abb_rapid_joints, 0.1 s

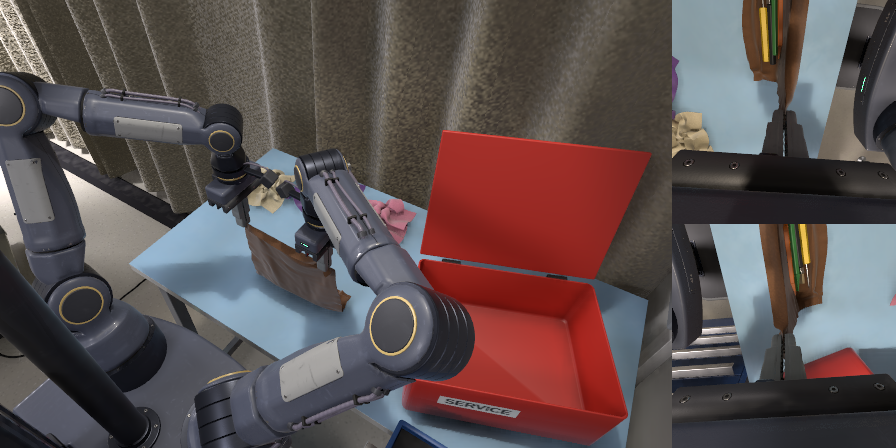R joints 37 29 79 107 -43 87 -37, 374 -145 217, 0 0 -100, 100 1 0, 2. L joints -8 20 33 101 -27 77 -39, 373 62 225, 0 0 -100, -100 -1 0, 2. Torso joints 514. Base. Camera -55 -451 868, 58 38 -72, 55 -84 0
T_ROB_R: MoveAbsJ [37.5,28.7,79.5,106.6,-42.6,86.6,-36.6], vmax, fine, tool0;
T_ROB_R: g_MoveTo 2.0;
T_ROB_L: MoveAbsJ [-8.0,20.1,32.6,101.3,-26.7,77.0,-39.3], vmax, fine, tool0;
T_ROB_L: g_MoveTo 2.0;
Set_torso [514.3];
Set_base [0.0,0.0,0.0];

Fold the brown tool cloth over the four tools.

T_ROB_R: MoveAbsJ [37.0,29.0,79.1,106.2,-42.8,86.7,-36.6], vmax, fine, tool0;
T_ROB_R: g_MoveTo 0.0;
T_ROB_L: MoveAbsJ [-8.0,20.2,32.6,101.1,-26.8,77.0,-39.4], vmax, fine, tool0;
T_ROB_L: g_MoveTo 0.0;
Set_base [-0.1,0.0,0.0];
